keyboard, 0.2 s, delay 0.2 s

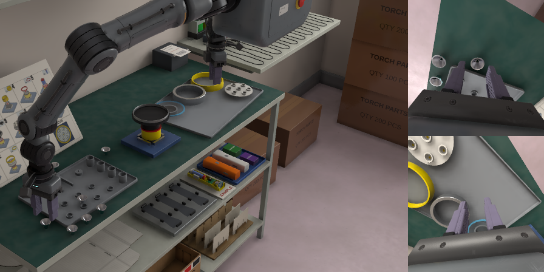R 83 997 2032, 0 100 -1, 33 -1 -94, 33. L -399 1069 1298, 0 100 0, -91 0 41, 43. Base. Camera 1125, 2 53 85, 100 -4 0

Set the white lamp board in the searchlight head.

R> d29 f12 w34 q1
